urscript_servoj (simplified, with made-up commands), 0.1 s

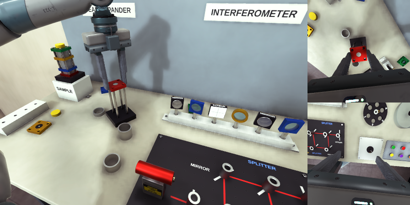R joints 6 133 21 117 140 -90 34, 365 -373 240, 0 0 -100, 0 -100 0, 128. L joints 127 56 -100 107 -64 103 -67, 511 341 156, 0 -1 -100, 87 -49 1, 56. Torso joints 514. Base. Head 23 35. Camera 134 35 397, 76 32 -57, 39 -92 0
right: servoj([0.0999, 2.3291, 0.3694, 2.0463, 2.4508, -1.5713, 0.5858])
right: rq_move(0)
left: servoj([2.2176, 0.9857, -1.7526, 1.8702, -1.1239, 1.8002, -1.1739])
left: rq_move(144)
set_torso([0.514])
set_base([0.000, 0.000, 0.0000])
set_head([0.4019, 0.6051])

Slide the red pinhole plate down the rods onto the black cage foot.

left: servoj([2.1846, 1.0034, -1.7630, 1.9075, -1.1519, 1.7625, -1.1630])
left: rq_move(158)
set_base([0.000, 0.000, 0.0001])
